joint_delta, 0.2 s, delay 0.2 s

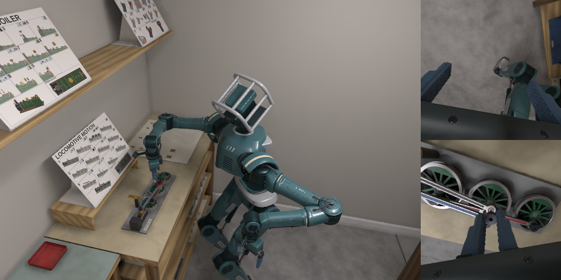R joints 87 33 -78 100 -91 101 -109, 456 -119 119, 1 -1 -100, -7 -100 1, 17. L joints 90 122 -101 141 -98 84 -135, 189 420 33, 0 0 -100, 42 -91 0, 110. Torso joints 357. Base. Camera 638 1092 1107, -32 -78 -54, -93 36 2

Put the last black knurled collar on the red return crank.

R494501497500493493500490
